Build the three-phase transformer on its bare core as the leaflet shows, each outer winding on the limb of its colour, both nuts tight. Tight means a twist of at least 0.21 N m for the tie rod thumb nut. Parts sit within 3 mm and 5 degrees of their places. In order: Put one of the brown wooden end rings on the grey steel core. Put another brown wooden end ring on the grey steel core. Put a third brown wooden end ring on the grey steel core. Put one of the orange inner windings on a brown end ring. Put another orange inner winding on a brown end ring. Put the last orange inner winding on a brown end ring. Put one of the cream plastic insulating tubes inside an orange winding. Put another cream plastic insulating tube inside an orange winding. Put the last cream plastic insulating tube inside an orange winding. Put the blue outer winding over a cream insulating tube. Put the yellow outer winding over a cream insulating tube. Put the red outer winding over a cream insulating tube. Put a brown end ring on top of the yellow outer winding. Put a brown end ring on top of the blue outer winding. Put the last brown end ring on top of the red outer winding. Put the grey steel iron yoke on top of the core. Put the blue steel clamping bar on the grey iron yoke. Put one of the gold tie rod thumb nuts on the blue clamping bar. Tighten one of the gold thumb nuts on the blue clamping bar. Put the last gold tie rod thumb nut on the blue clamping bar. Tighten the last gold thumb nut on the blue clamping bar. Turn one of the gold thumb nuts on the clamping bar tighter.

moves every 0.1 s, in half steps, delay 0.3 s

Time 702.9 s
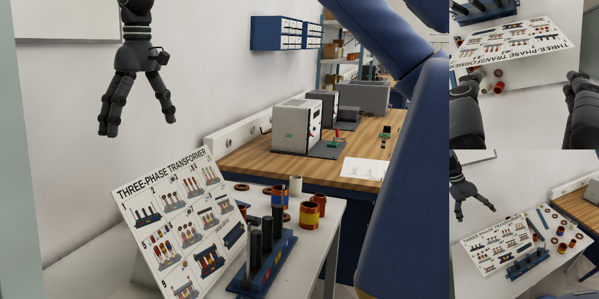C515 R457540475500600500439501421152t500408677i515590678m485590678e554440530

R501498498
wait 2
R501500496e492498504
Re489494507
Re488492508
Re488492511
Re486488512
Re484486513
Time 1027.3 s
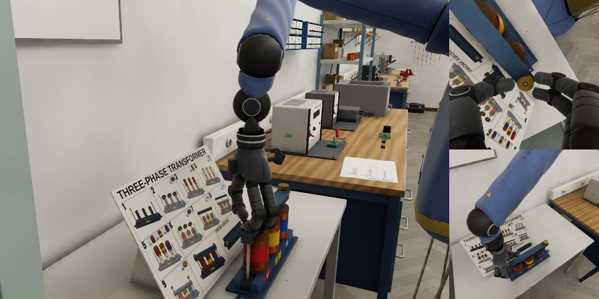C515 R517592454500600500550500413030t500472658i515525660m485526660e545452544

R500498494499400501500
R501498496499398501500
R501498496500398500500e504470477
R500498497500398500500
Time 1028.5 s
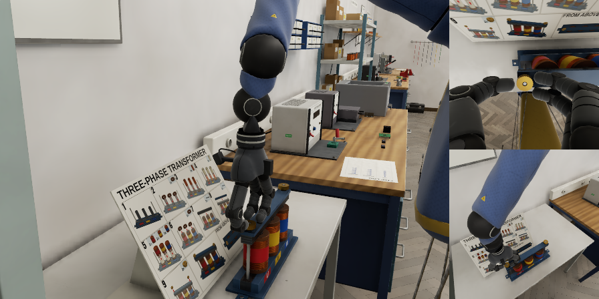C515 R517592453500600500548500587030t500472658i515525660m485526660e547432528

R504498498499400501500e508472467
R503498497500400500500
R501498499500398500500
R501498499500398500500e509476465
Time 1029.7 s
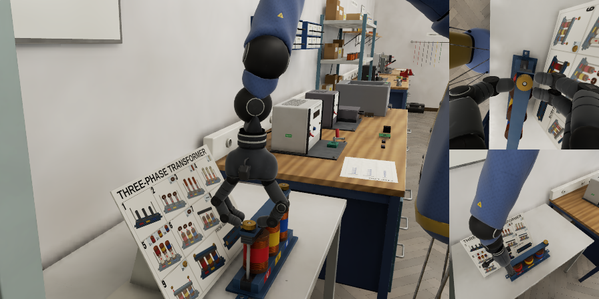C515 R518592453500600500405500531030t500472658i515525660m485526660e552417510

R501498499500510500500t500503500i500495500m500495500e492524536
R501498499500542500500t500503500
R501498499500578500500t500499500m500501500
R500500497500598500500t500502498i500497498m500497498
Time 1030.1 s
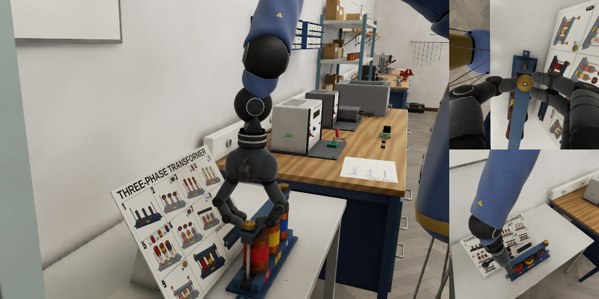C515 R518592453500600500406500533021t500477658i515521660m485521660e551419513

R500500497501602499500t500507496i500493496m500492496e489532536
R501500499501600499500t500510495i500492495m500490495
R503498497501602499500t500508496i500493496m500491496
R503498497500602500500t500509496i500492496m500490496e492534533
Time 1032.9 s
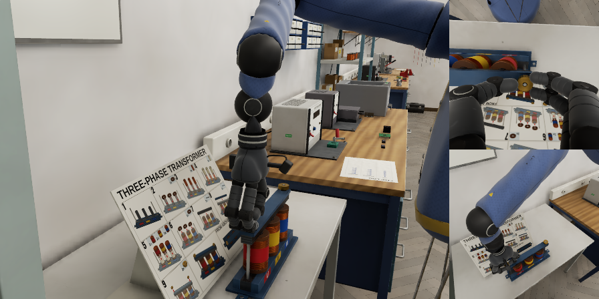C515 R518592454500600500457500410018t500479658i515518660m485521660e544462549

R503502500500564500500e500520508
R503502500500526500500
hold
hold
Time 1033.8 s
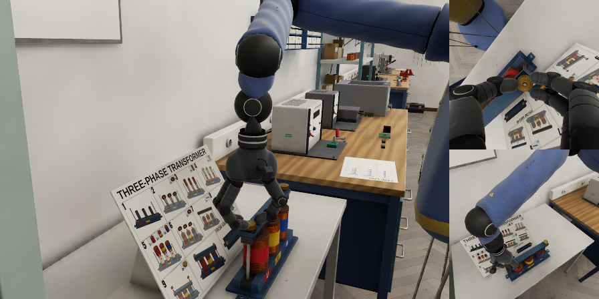C515 R518592453500600500404500472018t500479658i515518660m485521660e543469551

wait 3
R503500500500498500500t500504498i500496498m500494497
R503502500500496500500t500501499i500499499m500498499
R501502501500496500500t500499500i500501500m500501500
R501502501500490500500t500497500i500502500m500502500
R501500501500456500500t500496500i500504500m500504500
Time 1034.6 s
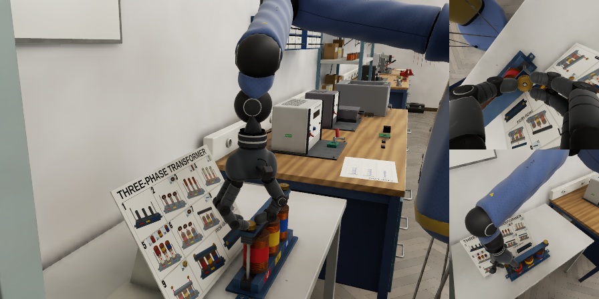C515 R518592453500600500404500472018t500479658i515518660m485521660e543469551

R501500501501422501500t500495500i500505500m500505500
R500498500501402501500t500497500e502470491
R500498497500400500500i500504500m500502500
R500496497500400500500t500499501e504468490
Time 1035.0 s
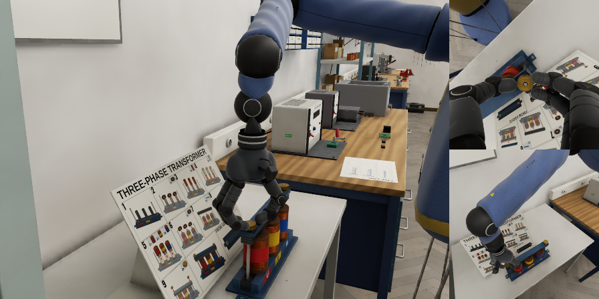C515 R518592454500600500412500452024t500475658i515521660m485524660e543469552

R500498497500400500500
R499498499500400500500t500500501m500499500e504470490
R499498499500400500500
R499498499500400500500e504470490
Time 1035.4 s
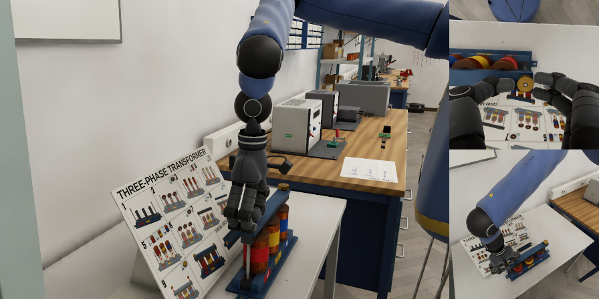C515 R518593454500600500466500406030t500473658i515526660m485526660e544463549

R499498499500400500500
R498498496499400501500e503468484
R498498496499400501500
R498496496500400500500
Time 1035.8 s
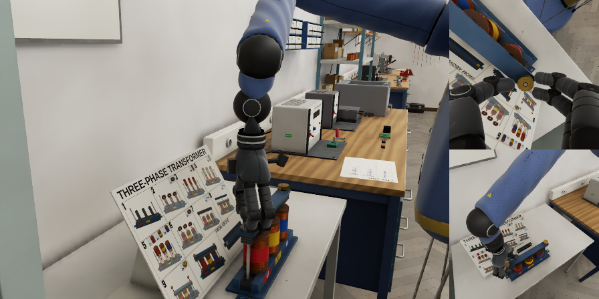C515 R517592454500600500536500407030t500473659i515526660m485525660e544456546

R500498497500400500500e503472481
R500496497500400500500
R501498496500400500500e505468480
R500498494499398501500
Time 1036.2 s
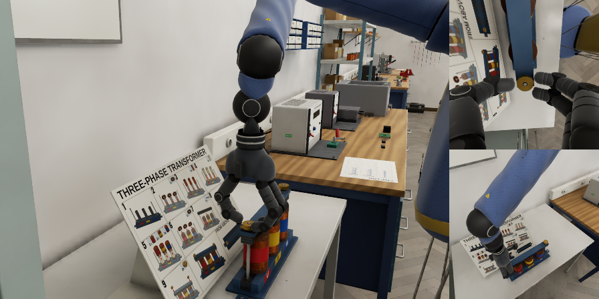C515 R517592454500600500589500454030t500473659i515526660m485525660e545450542

R501498496499396501500e506468478
R503498497500396500500
R503498494500396500500
R501498496500396500500e507468474
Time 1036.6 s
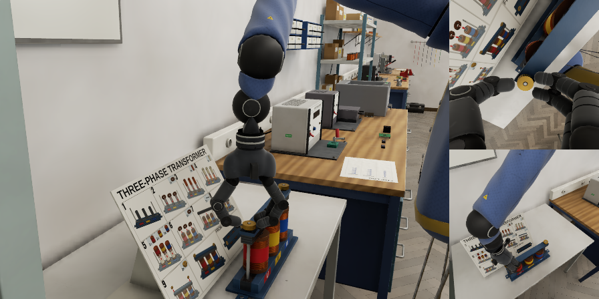C515 R517593453500600500597500526030t500473659i515526660m485525660e545443537

R503496497499394501500
R503496497499396501500e508466473
R503498497500396500500
R503498497500396500500
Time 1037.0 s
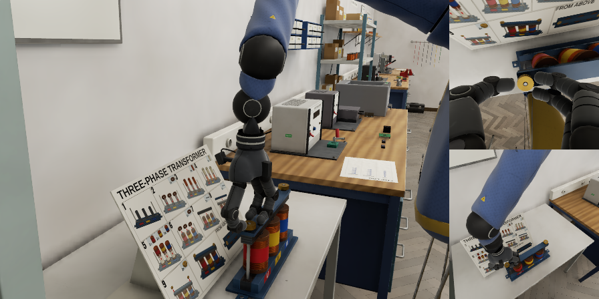C515 R517593453500600501552500585030t500473659i515526660m485525660e546435530

R501498499500396500500e508472470
R503498500500400500500
R503498500500434500500
R503496497499474499500
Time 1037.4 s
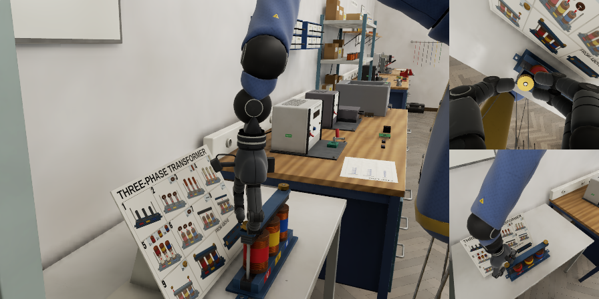C515 R517592453500600500480500598030t500473659i515526660m485525660e548428524

hold
R499498499500500500500
Rt500503500i500497500m500496500
Rt500511500i500489500m500489500
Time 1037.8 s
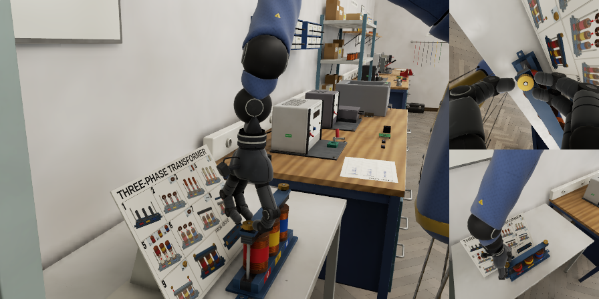C515 R518592453501600500444500583030t500473659i515526660m485525660e549424519

R503498497500502500500t500504499i500497499m500497499e495516520
R501498499500504500500t500500499i500498500m500498500e493524532
Rt500498499i500499500e492528533
R501500499500502500500t500504497i500494498m500493497e493526529
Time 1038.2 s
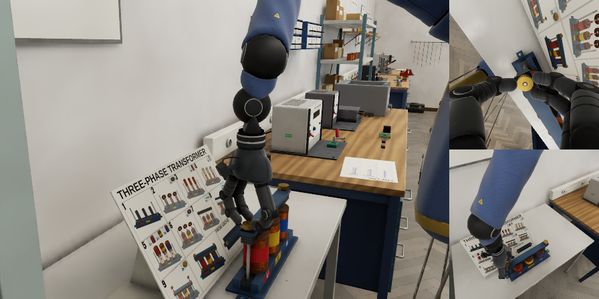C515 R517592453501600500444500583023t500477659i515523660m485521660e549424519

R503500497500506500500t500510495i500490496m500490495e493530532
R503500497501532501500t500515492i500487494m500485493e491544543
R503500497501562501500t500517491i500486493m500484492
R501500499500582500500
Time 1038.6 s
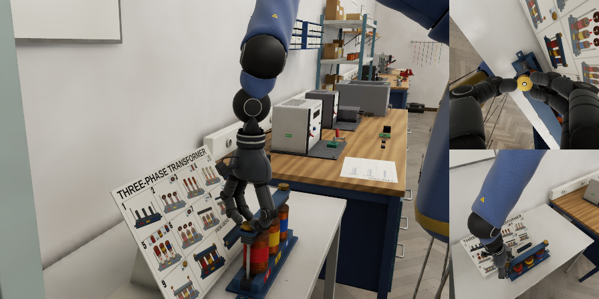C515 R517592453501600500446500584019t500477658i515518659m485520660e548429525

R501500499500592500500
R501500499501600499500e492536527
R501502499501604499500
R500502497501604499500e493536523
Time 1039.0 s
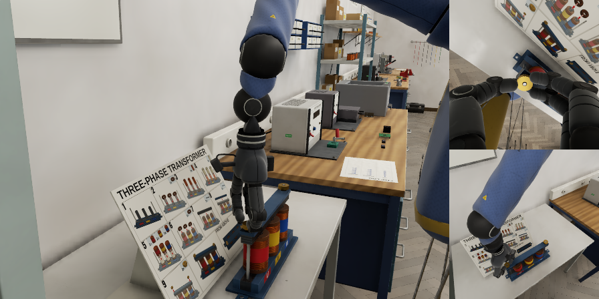C515 R517592453500600500488500599019t500478658i515518660m485520661e547437533

R501502499500604500500
R501502499500604500500
R501502499501604499500e494538522
R501502499501604499500
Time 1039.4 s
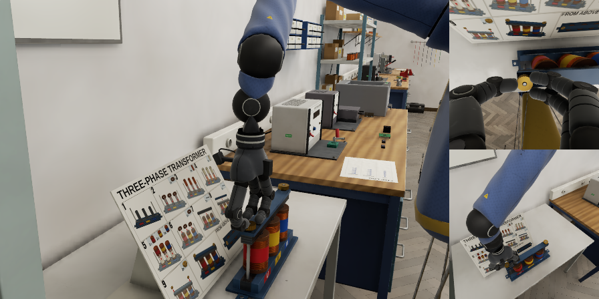C515 R517592454500600500551500586019t500478658i515518660m485520661e545444538

R501502499501604499500
R501502499501604499500e495538520
R500502500501602499500
R501502499501600499500
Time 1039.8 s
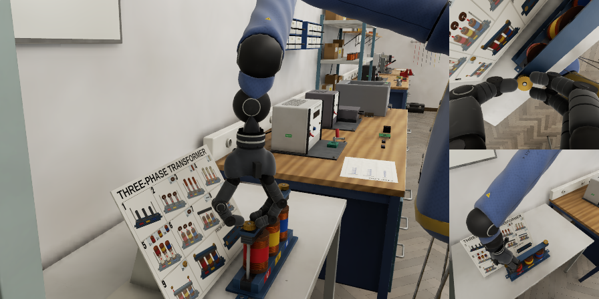C515 R517592454500600500598500519019t500478658i515518660m485520661e545451543

R501502499500598500500e500532518
R500502500500584500500e502506504
R500502500501560499500
R500502500501546499500
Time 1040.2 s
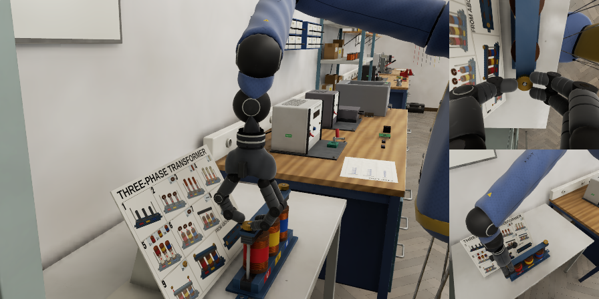C515 R517592454500600500586500449019t500478658i515518660m485520661e544458547

R500502500500542500500e500512508
R500502500500530500500
hold
hold
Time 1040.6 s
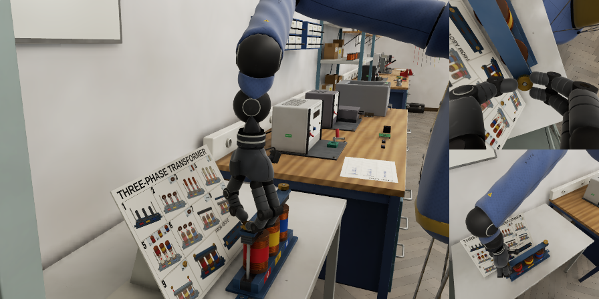C515 R517592454500600500556500417019t500478658i515518660m485521661e544460548

R500502500500524500500
R500502500500542500500
R500502500500532500500
hold
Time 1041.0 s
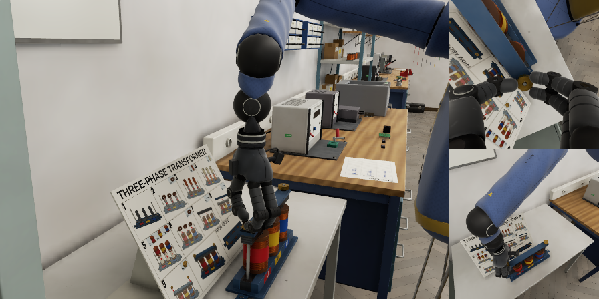C515 R517592454500600500547500412019t500478658i515518660m485521661e544460548

hold
R500502500501524499500
R501502499501542499500
R501502499500534500500t500515492i500486492
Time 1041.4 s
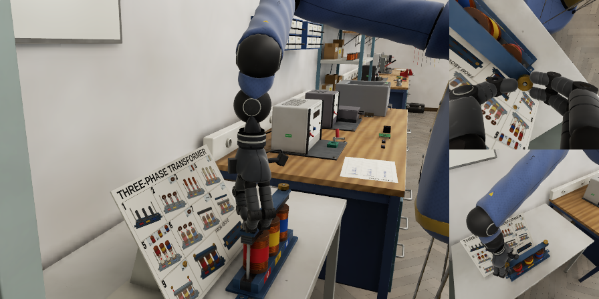C515 R517592454500600500530500405019t500478658i515518660m485521661e544462549

hold
hold
hold
R500502500500522500500e502502504
